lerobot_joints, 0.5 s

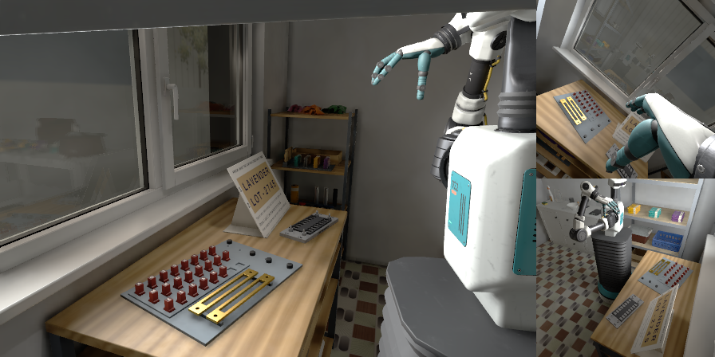R joints 100 109 132 131 -109 42, 139 -355 563, 30 0 -95, 95 0 30, 96, tips 15 -12 123, 21 106 124, 4 106 125, -13 107 122, -28 104 102. Torso joints 287. Base. Camera 310 580 544, 16 -95 -25, -98 -17 2
{"j1.pos": 100.0, "j2.pos": 109.0, "j3.pos": 132.0, "j4.pos": 130.9, "j5.pos": -108.9, "j6.pos": 41.8, "grip.pos": 100, "thumb_x.pos": 14.9, "thumb_y.pos": -12.0, "thumb_z.pos": 123.1, "index_x.pos": 21.1, "index_y.pos": 105.6, "index_z.pos": 124.2, "middle_x.pos": 3.9, "middle_y.pos": 106.3, "middle_z.pos": 125.3, "ring_x.pos": -12.5, "ring_y.pos": 106.7, "ring_z.pos": 121.6, "little_x.pos": -28.2, "little_y.pos": 104.4, "little_z.pos": 102.2, "t1.pos": 287.3, "forward.pos": 0.0, "left.pos": 0.0, "turn_left.pos": 0.0}

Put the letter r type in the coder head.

{"j1.pos": 102.1, "j2.pos": 105.3, "j3.pos": 131.5, "j4.pos": 130.2, "j5.pos": -112.6, "j6.pos": 43.8, "grip.pos": 100, "thumb_x.pos": 14.9, "thumb_y.pos": -12.0, "thumb_z.pos": 123.1, "index_x.pos": 21.1, "index_y.pos": 105.6, "index_z.pos": 124.3, "middle_x.pos": 3.9, "middle_y.pos": 106.3, "middle_z.pos": 125.3, "ring_x.pos": -12.6, "ring_y.pos": 106.7, "ring_z.pos": 121.6, "little_x.pos": -28.2, "little_y.pos": 104.3, "little_z.pos": 102.2, "t1.pos": 287.3, "forward.pos": 27.0, "left.pos": 66.2, "turn_left.pos": -0.3}
